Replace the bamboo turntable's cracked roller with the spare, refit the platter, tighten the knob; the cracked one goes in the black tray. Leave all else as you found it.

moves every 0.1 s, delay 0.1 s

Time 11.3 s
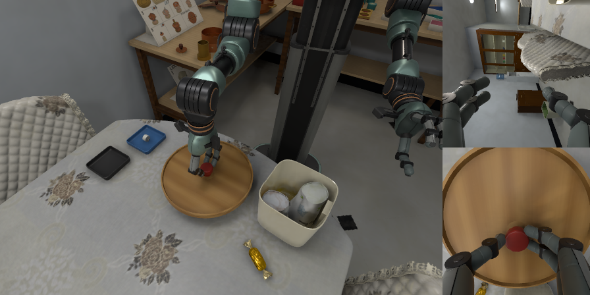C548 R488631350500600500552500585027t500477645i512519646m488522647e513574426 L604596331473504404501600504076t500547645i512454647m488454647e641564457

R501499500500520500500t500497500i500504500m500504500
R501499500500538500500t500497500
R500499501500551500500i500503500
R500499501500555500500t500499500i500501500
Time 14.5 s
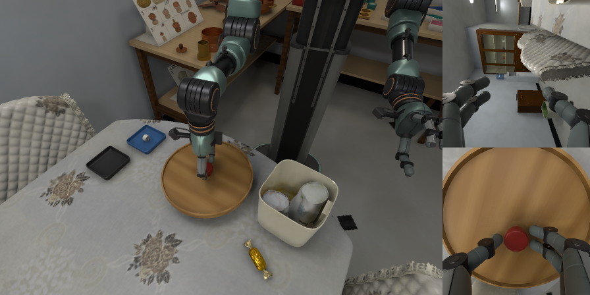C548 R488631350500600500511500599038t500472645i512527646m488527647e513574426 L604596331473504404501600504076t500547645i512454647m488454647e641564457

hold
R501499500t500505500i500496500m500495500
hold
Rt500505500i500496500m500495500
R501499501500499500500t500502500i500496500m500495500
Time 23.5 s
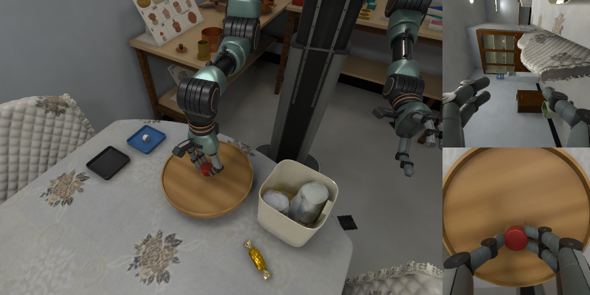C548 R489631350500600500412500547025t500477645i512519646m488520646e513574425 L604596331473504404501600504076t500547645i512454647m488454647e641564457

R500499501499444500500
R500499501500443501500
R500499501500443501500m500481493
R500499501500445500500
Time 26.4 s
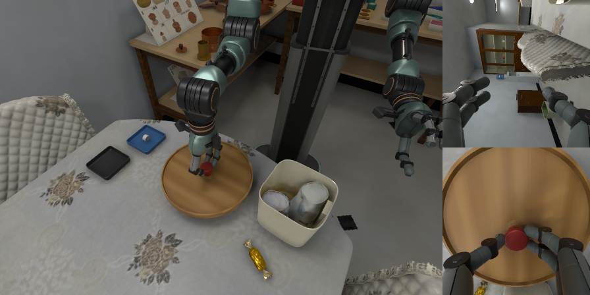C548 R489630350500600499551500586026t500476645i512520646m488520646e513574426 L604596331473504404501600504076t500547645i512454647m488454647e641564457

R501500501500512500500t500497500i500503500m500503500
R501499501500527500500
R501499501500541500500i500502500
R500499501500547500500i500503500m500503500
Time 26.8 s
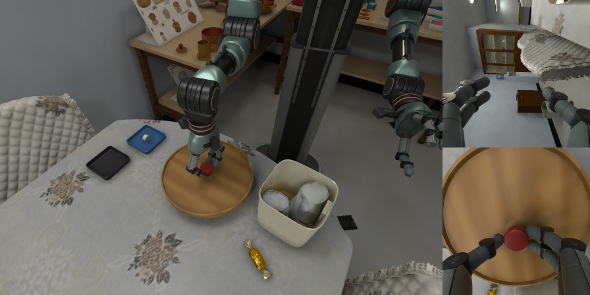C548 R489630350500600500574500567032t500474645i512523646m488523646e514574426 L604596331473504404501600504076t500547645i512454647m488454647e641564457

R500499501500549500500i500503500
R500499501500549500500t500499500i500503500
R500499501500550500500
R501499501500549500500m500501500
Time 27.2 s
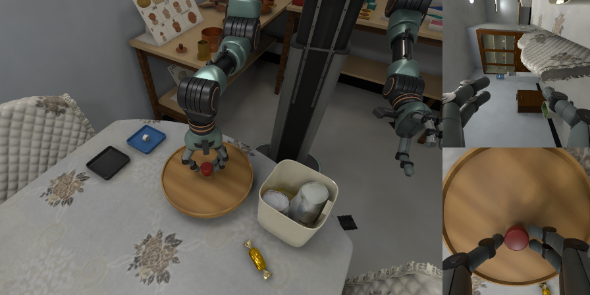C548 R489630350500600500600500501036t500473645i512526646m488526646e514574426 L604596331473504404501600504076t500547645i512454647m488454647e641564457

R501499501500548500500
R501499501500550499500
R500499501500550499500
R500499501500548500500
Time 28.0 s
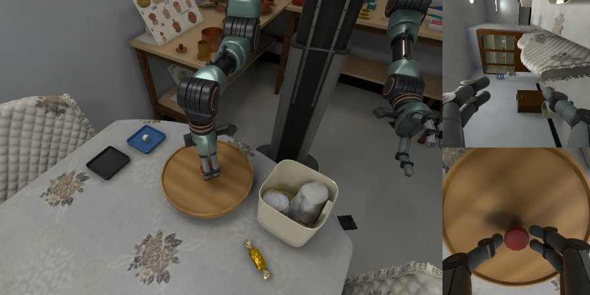C548 R489630350500600500533500405037t500472645i512526646m488527647e513574426 L604596331473504404501600504076t500547645i512454647m488454647e641564457

hold
Rt500503500i500496500m500496500
R501500500t500504500m500495500
R501500500500499500500t500504500i500496500m500495500
Rt500501500i500496500m500495500
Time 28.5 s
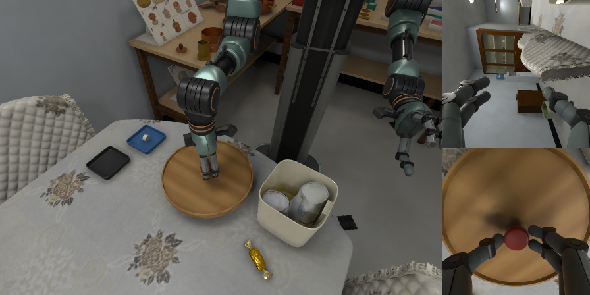C548 R489631350500600500532500405031t500475645i512523646m488523647e514574426 L604596331473504404501600504076t500547645i512454647m488454647e641564457

R501498501500498500500t500499500i500496500m500495500
R501498501500495500500i500496500m500500499
R500499501500479500500t500505499i500498499m500497499
R500499501499462500500t500516495i500491497m500490496
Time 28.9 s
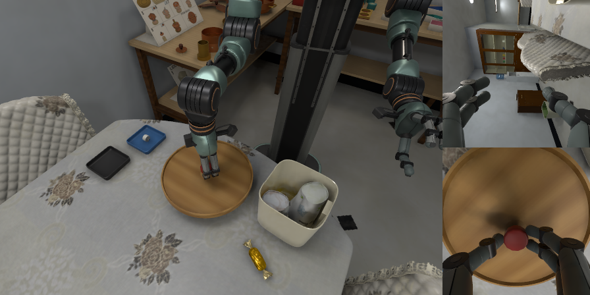C548 R489630350500600500539500408030t500474645i512521647m488521646e514574425 L604596331473504404501600504076t500547645i512454647m488454647e641564457

R500499501499454500500t500520493i500488496m500486496
R500499501500453500500t500518494
R500498500500453501500i500488496m500486496
R501499500500453501500
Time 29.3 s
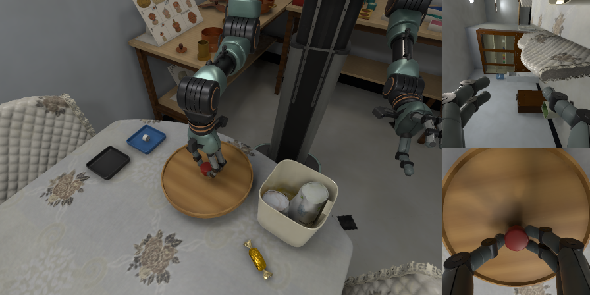C548 R489630350500600500588500453026t500477645i512520646m488520646e514574426 L604596331473504404501600504076t500547645i512454647m488454647e641564457

R501499501500453500500
R501499501500452500500t500520493i500486495m500485495
R501499501500452500500t500519493i500487496m500486495
R501499501500453500500t500517494i500488496
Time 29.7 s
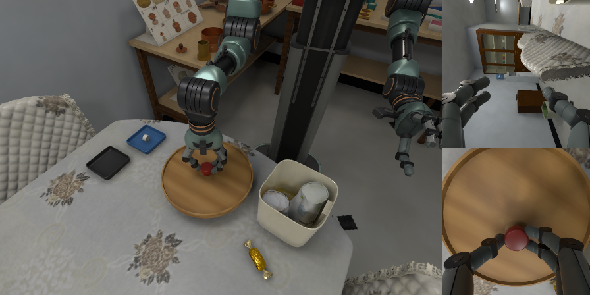C548 R489630350500600500598500521026t500477645i512520646m488520646e514574426 L604596331473504404501600504076t500547645i512454647m488454647e641564457

R501499501500452500500
R501499501500456500500m500487496
R501497501500473500500t500519493i500487495m500486495
R501496501500489500500
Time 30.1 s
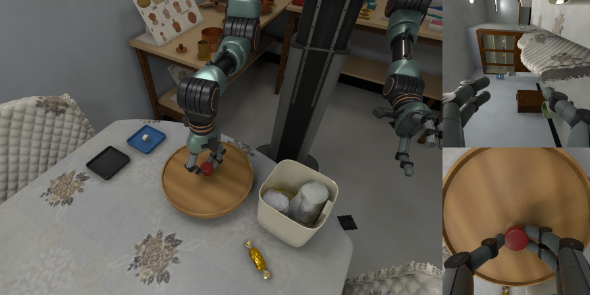C548 R489630350500600500565500576026t500477645i512520646m488520646e514574426 L604596331473504404501600504076t500547645i512454647m488454647e641564457

Rt500521491i500485494m500484494
Rt500523490i500483494m500482493
Rt500525489i500482493m500481493
hold
Rt500519493i500487495m500486495
R501496501499501500500t500507498i500496499m500495499
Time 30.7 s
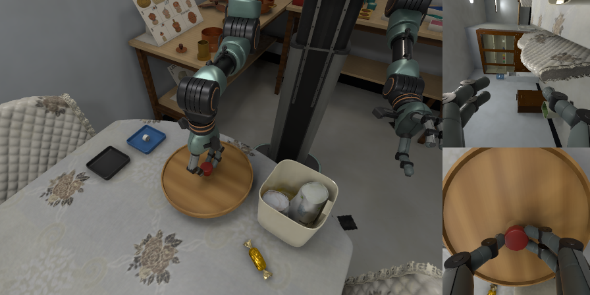C548 R489630350500600500562500578025t500477645i512519646m488520646e514574426 L603596331473504404501600504076t500547645i512454647m488454647e641564457

R501497501499502500500t500499500i500501500m500501500
R501498501500505500500t500498500i500502500m500502500
R501500500500512501500t500497500i500503500m500503500
R500501500500528500500t500497500i500503500m500503500
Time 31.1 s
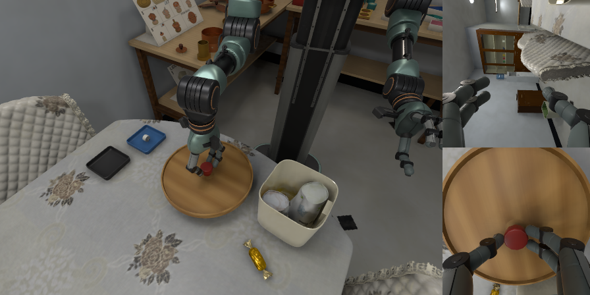C548 R489630350500600500569500572031t500474645i512522646m488522647e514574426 L604596331473504404501600504076t500547645i512454647m488454647e641564457

R500501501500543500500i500503500
R500500501500549500500t500500499i500503500m500503500
R500500502500552500500t500501500i500503500m500503500
R500499502500552500500t500500501
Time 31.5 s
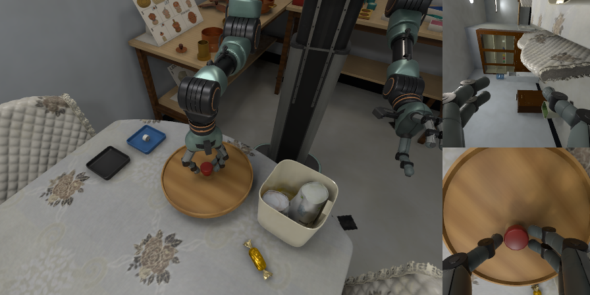C548 R489630350500600499599500512036t500473645i512525646m488525647e514574426 L604596331473504404501600504076t500547645i512454647m488454647e641564457

R501499501500552500500t500499500
R501499501500552499500i500501500
R500499501500552499500
R500499501500552500500
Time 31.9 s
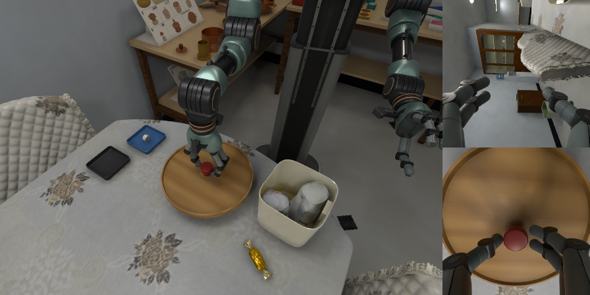C548 R489630350500600500580500440038t500472645i512527646m488527647e514574426 L604596331473504404501600504076t500547645i512454647m488454647e641564457

R500499501500552500500
R501499501500552500500
R500499501500551500500
R500499501500552500500
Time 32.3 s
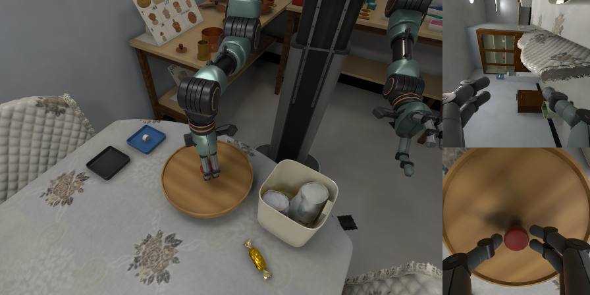C548 R489630350500600500516500401038t500472645i512527646m488527647e514574426 L604596331473504404501600504076t500547645i512454647m488454647e641564457

R500499500500553500500
R500499500500552500500
R501499501500548500500
R501499501500530500500
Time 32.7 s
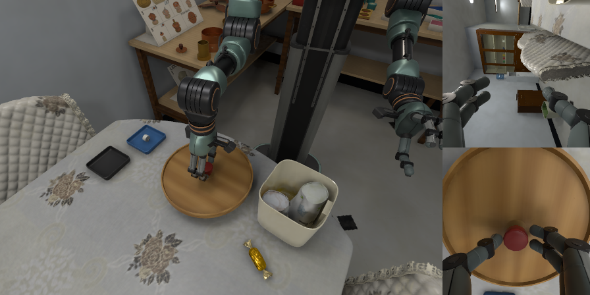C548 R489630350500600500444500417038t500472645i512527646m488527647e514574425 L604596331473504404501600504076t500547645i512454647m488454647e641564457

R501499501499511500500
R500499501
hold
Rt500503500i500496500m500495500
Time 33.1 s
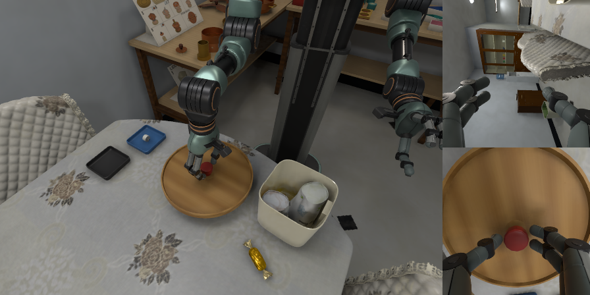C548 R489630350500600499436499423038t500472645i512527646m488527647e514574426 L604596331473504404501600504076t500547645i512454647m488454647e641564457

Rt500504500i500495500
R500499501500499500500t500504500m500495500
Rt500504500i500495500m500495500
Rt500499500i500495500m500495500
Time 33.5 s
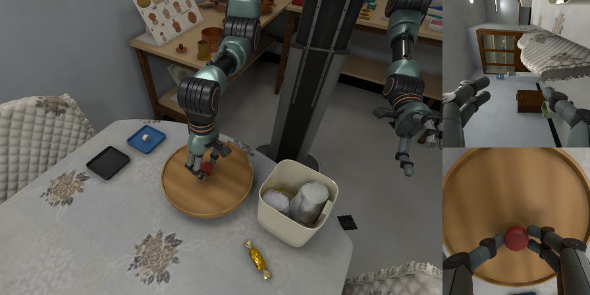C548 R489630350500600499437500423030t500475645i512522646m488522647e514574426 L604596331473504404501600504076t500547645i512454647m488454647e641564457

R500499501500499500500i500495500m500499500
R501498501500494500500t500506499i500497499m500495499
R501498501500475500500t500517495i500491497m500489496
R501499501500456500500t500525490i500484493m500482492
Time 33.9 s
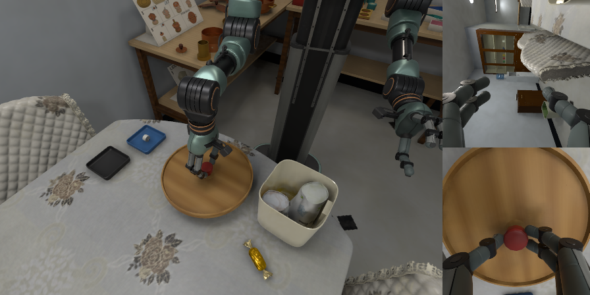C548 R489630350500600500450500413027t500476645i512520647m488520647e514574426 L604596331473504404501600504076t500547645i512454647m488454647e641564457

R500499501500447500500t500525489i500481493m500480492
R500499501500445501500t500525489i500481492m500479492
R500499500500444501500
R501499500500445500500
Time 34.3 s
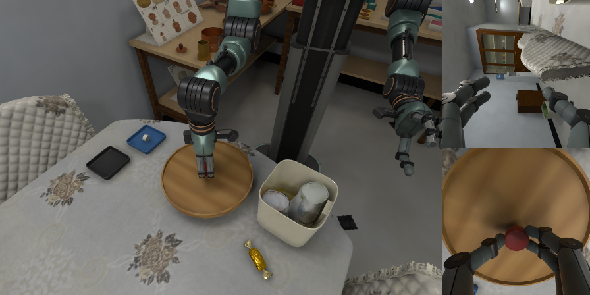C548 R489630350500600500528500404025t500477645i512520646m488520647e514574426 L604596331473504404501600504076t500547645i512454647m488454647e641564457

R501499501500446500500i500481493
R500499501500444500500
R500499501500444500500
R500498501500444500500
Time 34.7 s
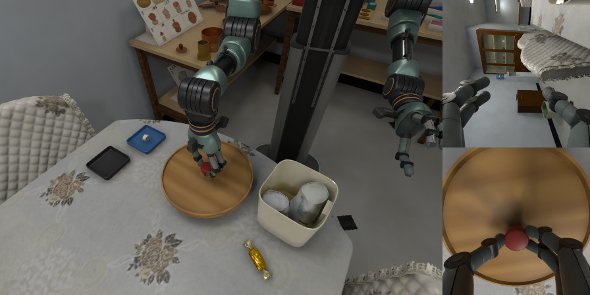C548 R489630350500600500589500454025t500477645i512520646m488520647e514574426 L604596331473504404501600504076t500547645i512454647m488454647e641564457

R501498501500445500500
R501499501500444500500
R500500501500445500500
R500499501500446500500
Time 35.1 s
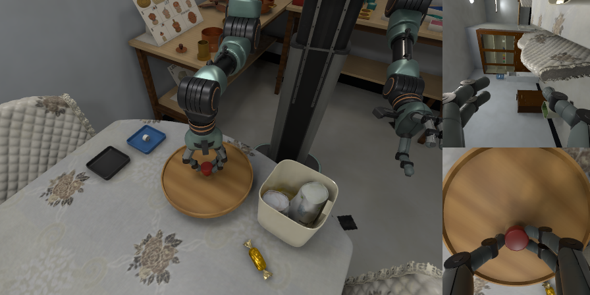C548 R489630350500600500594500533025t500477645i512520646m488520647e514574426 L604596331473504404501600504076t500547645i512454647m488454647e641564457

R500499501499444500500
R501498500499449500500
R501497501500467501500
R500496501
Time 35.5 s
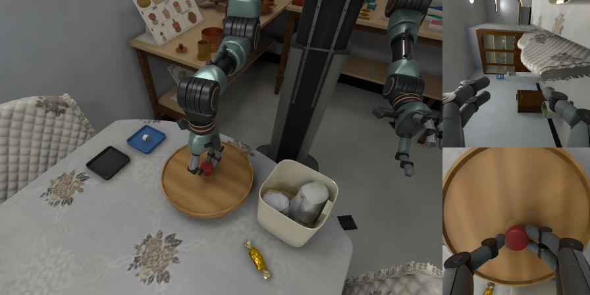C548 R489630350500600500550500586025t500477645i512520646m488520647e514574426 L604596331473504404501600504076t500547645i512454647m488454647e641564457

R500497501500498500500
hold
hold
hold
R500493501500503500500
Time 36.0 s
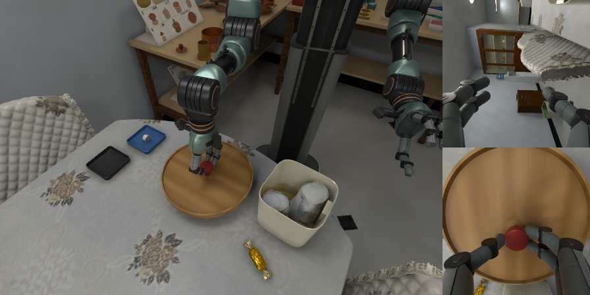C548 R489629350500600500550500587025t500477645i512520646m488520647e514574426 L604596331473504404501600504076t500547645i512454647m488454647e641564457

R498487501500508500500
R487484503500520500500
R475486506500532500500
R462491508500543500500
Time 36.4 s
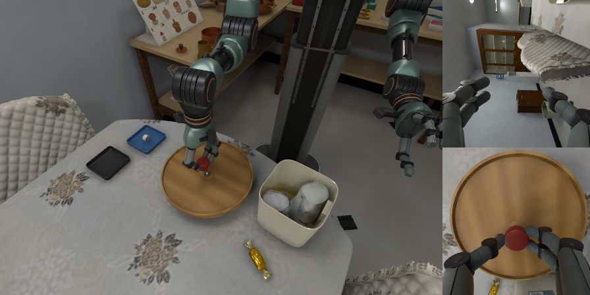C548 R483624351500600500572500569025t500477645i512520646m488520647e509574426 L604596331473504404501600504076t500547645i512454647m488454647e641564457

R455497509500549500500
R453499510500550500500
R451499510500552500500
R452502510499552500500
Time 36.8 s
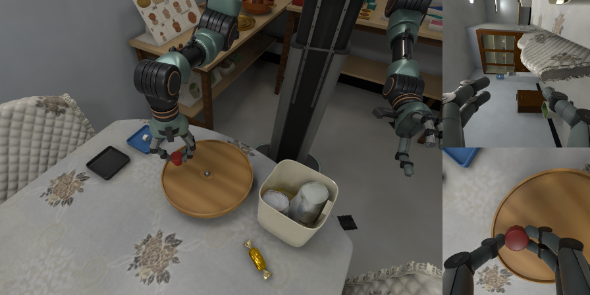C548 R463623355500600500600500502025t500477645i512520646m488520647e492570428 L603596331473504404501600504076t500547645i512454647m488454647e642564457

R455507509499551500500
R458515509500551500500
R463524508500551500500
R473530505500547500500
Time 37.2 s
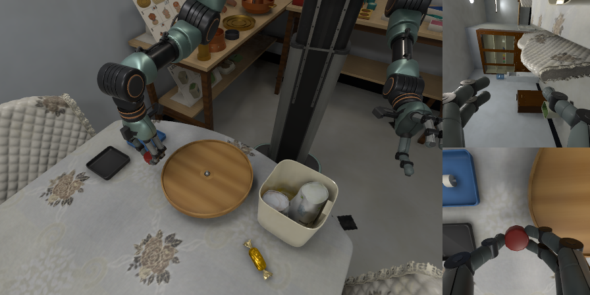C548 R445630358500600500574500433025t500477645i512520646m488520647e482565428 L603596331473504404501600504076t500547645i512454647m488454647e642564457

R485531503500540500500
R495526502500527501500
R500517501499514501500
R501511501499506501500
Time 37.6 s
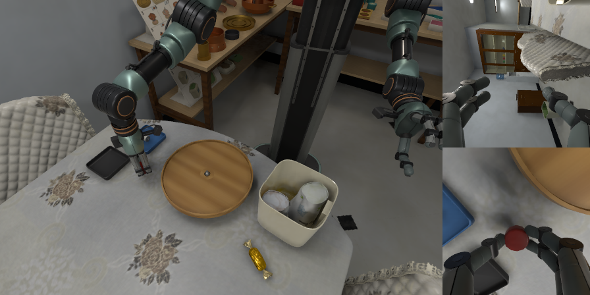C548 R440642359501600500539500408025t500477645i512520646m488520647e481563424 L603596331473504404501600504076t500547645i512454647m488454647e641564457

R501506501
R501502500
R501500500
hold
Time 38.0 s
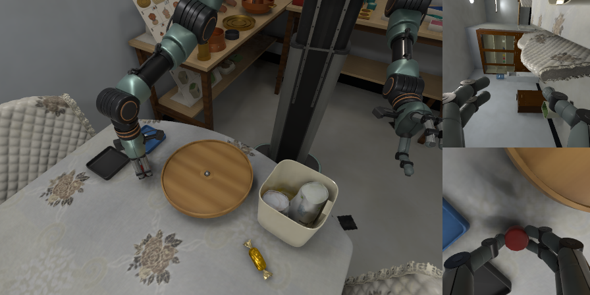C548 R440644359500600499538500407025t500477645i512520646m488520647e482563424 L603596331473504404501600504076t500547645i512454647m488454647e641564457

hold
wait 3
R502499501
hold
hold
